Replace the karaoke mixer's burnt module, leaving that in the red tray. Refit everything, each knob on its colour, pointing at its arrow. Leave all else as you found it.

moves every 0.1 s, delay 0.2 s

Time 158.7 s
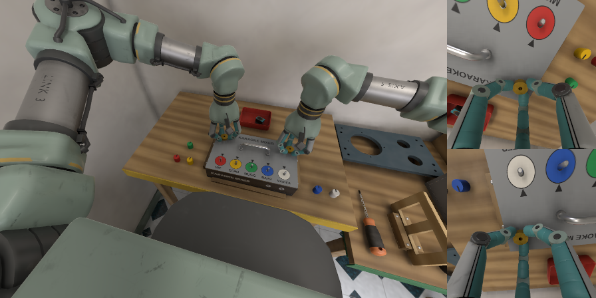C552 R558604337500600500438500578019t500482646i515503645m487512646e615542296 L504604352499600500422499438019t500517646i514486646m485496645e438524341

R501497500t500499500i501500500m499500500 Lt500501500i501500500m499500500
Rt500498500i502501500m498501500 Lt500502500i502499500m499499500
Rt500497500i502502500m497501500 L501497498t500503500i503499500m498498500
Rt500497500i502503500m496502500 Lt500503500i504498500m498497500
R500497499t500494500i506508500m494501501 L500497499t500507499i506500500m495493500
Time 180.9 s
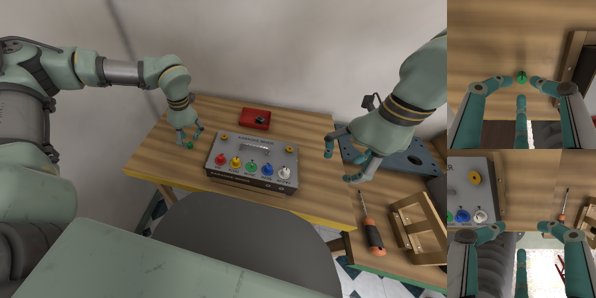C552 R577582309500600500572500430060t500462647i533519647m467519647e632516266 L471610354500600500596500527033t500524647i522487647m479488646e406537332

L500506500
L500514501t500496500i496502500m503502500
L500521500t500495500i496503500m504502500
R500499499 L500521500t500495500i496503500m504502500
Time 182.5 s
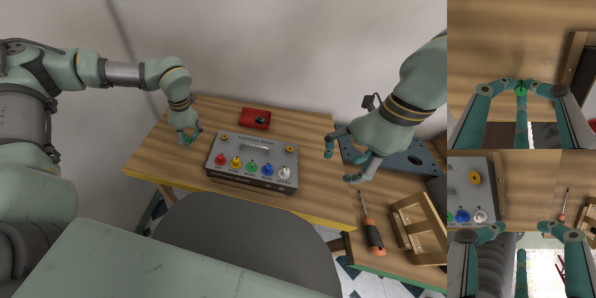C552 R577582309500600500572500430060t500462647i533519647m467519647e632516265 L472608354500600500596500527015t500514646i514492646m486493646e406538332

L545468473500498500500
L553484468500497500500
L557495465499496500500
L558499464500496500500
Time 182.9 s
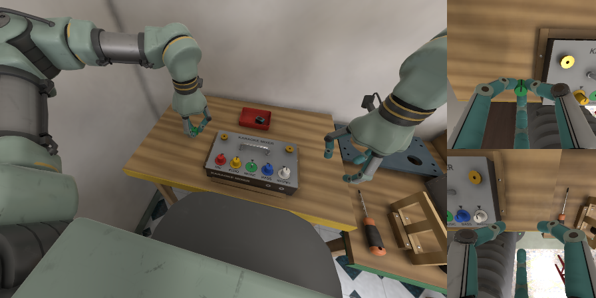C552 R577582309500600500572500430060t500462647i533519647m467519647e632516266 L483593348500600500596500529015t500515645i514492646m486492646e412528333

L558499465500496500500
L558499465500497500500e562497513
L557499465500497500500
L555499466500497499500
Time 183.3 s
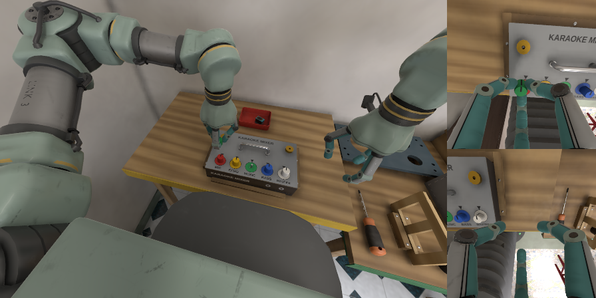C552 R577582309500600500572500430060t500462647i533519647m467519647e632516266 L503593335500600500594500533015t500515645i514492646m486492646e431527340

L547499470500497499500
L536499477
L520499486
hold
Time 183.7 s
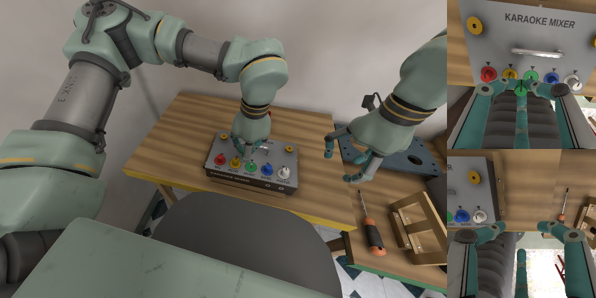C552 R577582309500600500572500430060t500462647i533519647m467519647e632516266 L521593324500600500593500537015t500515645i514492646m486492646e452526342

hold
hold
hold
hold
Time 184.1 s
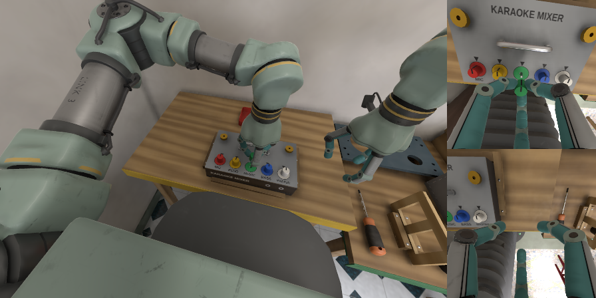C552 R577582309500600500572500430060t500462647i533519647m467519647e632516266 L525593322500600500593500537015t500515645i514492646m486492646e458526342

hold
Lt500486493i482512488m520509489
L498499500
hold
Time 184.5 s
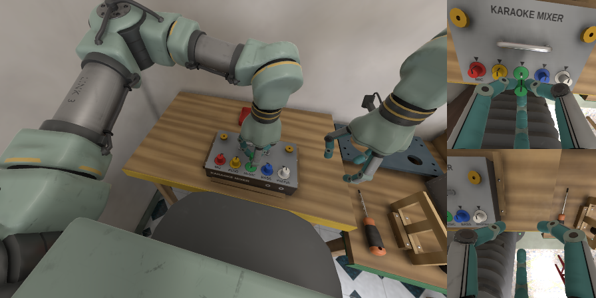C552 R577582309500600500572500430060t500462647i533519647m467519647e632516266 L525593322500600500593500537015t500515645i514492646m486492646e458526342

hold
hold
L500506499499497500500i480510488m518510489
L500513499499496501500
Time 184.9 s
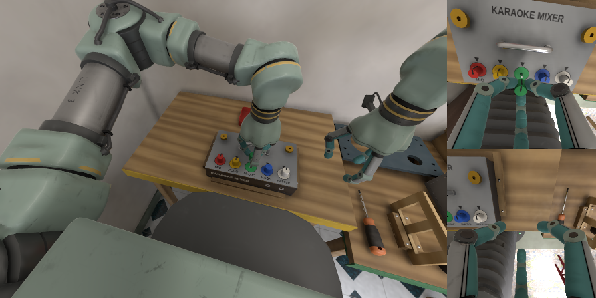C552 R577582309500600500572500430060t500462647i533519647m467519647e632516266 L525593322500600500593500537015t500515646i515493646m487491646e458526342

L500517499499496501500
L500515499
L500512499
L499511499
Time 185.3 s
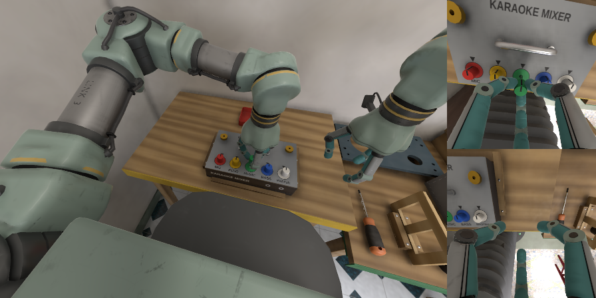C552 R577582309500600500572500430060t500462647i533519647m467519647e632516266 L525597322499600499591501540015t500515646i515493646m487492646e459529343

hold
hold
Li479510487m517511489
L499499499
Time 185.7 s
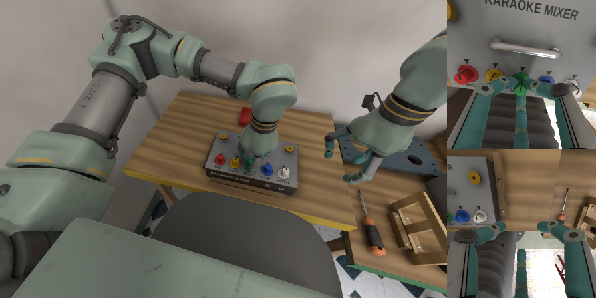C552 R577582309500600500572500430060t500462647i533519647m467519647e632516266 L525601322499600499591501541015t500515646i515493646m487492646e460532343

hold
L499500499t500484491i477512485m521512486
L499505499t500482490i475514483m524513484
L499512499
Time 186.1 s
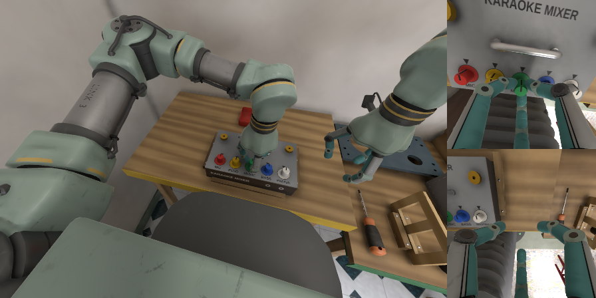C552 R577582309500600500572500430060t500462647i533519647m467519647e632516266 L525601322499600499591501541015t500515646i514492646m486492646e460532343

L499516499
L498517499t500482490i475514482
L498515499
L498512499
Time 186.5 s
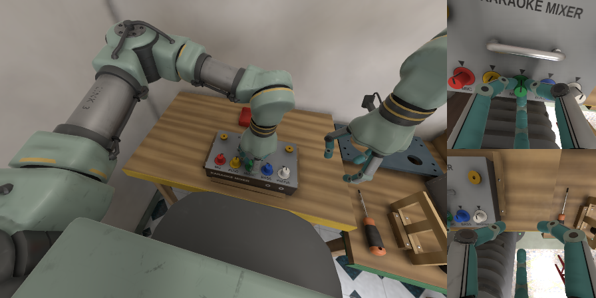C552 R577582309500600500572500430060t500462647i533519647m467519647e632516266 L526604322499600499591501541014t500514645i514492646m487493645e460534344

L498507500
L498503500
L498499500
L498496500
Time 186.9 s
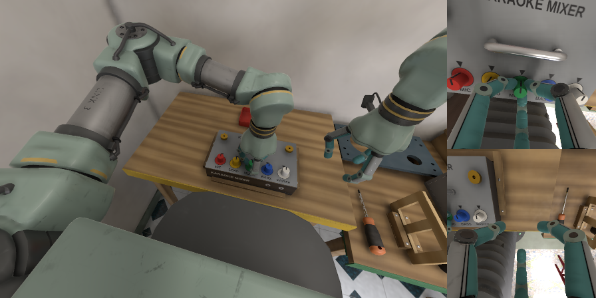C552 R577582309500600500572500430060t500462647i533519647m467519647e632516266 L526604322499600499591501540014t500514645i514492645m487494644e460534344

L498496500
hold
hold
Lt500490495i487508493m513507493
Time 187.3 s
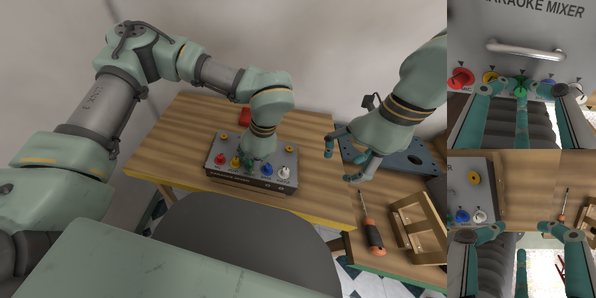C552 R577582309500600500572500430060t500462647i533519647m467519647e632516266 L525604322499600499591501540014t500514645i514492645m487493645e460534344

Lt500499500i499500500m501500500
Lt500501500i501499500m499499500
Lt500502500i502499500m498499500
L499499499t500503499i503498499m498499499
L499497499t500506500i505497500m496497500
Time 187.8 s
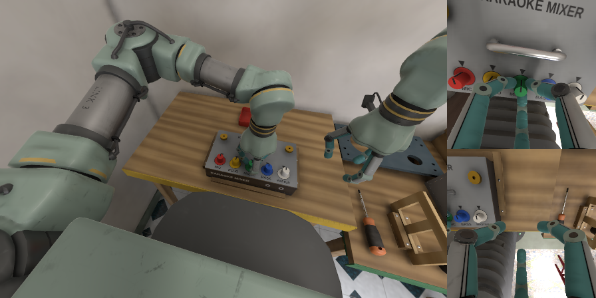C552 R577582309500600500572500430060t500462647i533519647m467519647e632516266 L525603322499600499591501541019t500516646i516491646m484492646e460534344

L499488499t500507500m495496500
L498475499t500506501i503498501m496496501
L496458500
L491448501t500505501i504497501m495497501
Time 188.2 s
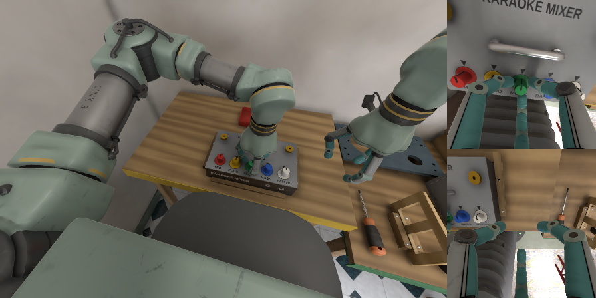C552 R577582309500600500572500430060t500462647i533519647m467519647e632516265 L525602322499600499591501541030t500523646i520488646m480489646e460533343

L476450503500502500500t500513500i512493500m488493500
L459462506500503500500i511494500
L444478509500505499500
L436490511500505499500t500503500
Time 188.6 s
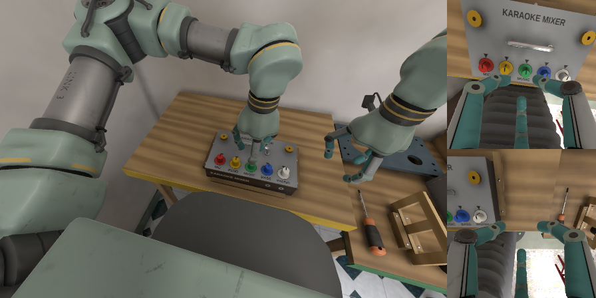C552 R577582309500600500572500430060t500462647i533519647m467519647e632516266 L521585323499600499592501540048t500532647i527484646m473484647e455522341

L434497512501506500500
L434499512501506500500
L435499511500505501500
L437499510500505500500
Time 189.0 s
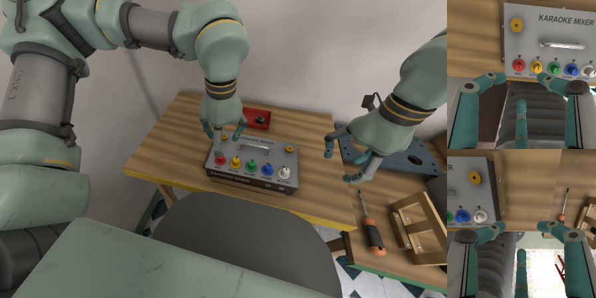C552 R577582309500600500572500430060t500462647i533519647m467519647e632516265 L500582327500600500594500534059t500537646i532481646m467481646e433520338

L446499508500504501500
L459499506500504500500
L477499504
L490499501
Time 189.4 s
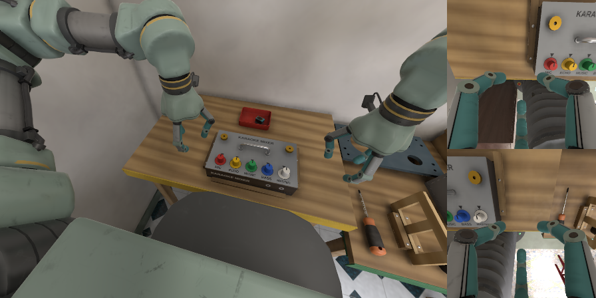C552 R577582309500600500572500430060t500462647i533519647m467519647e632516266 L479582331501600500596500528059t500537646i532481646m467481646e410522330

hold
hold
hold
L500499499
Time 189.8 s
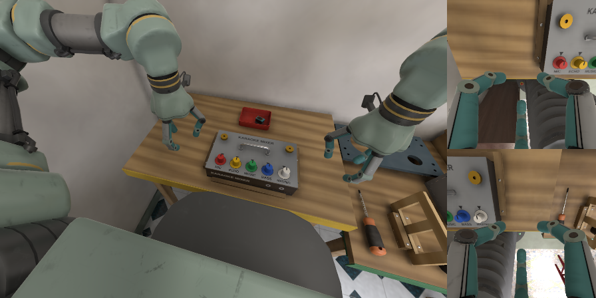C552 R577582309500600500572500430060t500462647i533519647m467519647e632516266 L475582332500600500596500527059t500537646i532481646m467481646e404523327

hold
hold
hold
hold
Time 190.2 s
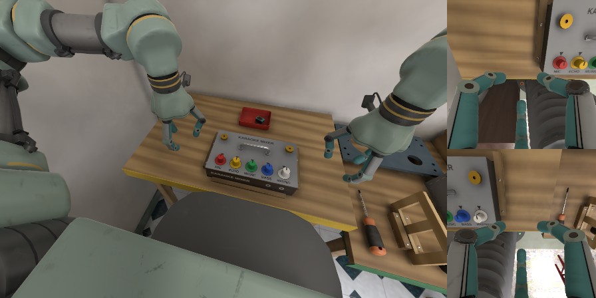C552 R577582309500600500572500430060t500462647i533519647m467519647e632516266 L475582332500600500596500527059t500537646i532481646m467481646e404522327

hold
hold
hold
hold
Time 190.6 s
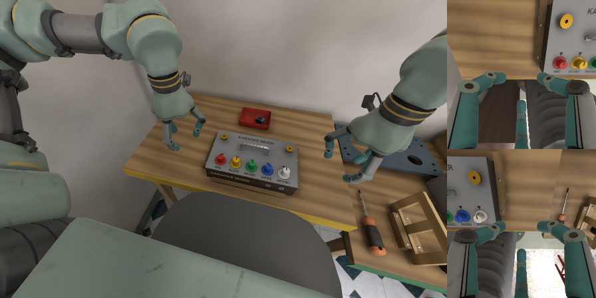C552 R577582309500600500572500430060t500462647i533519647m467519647e632516266 L475582332500600500596500527059t500537646i532481646m467481646e404522327

done
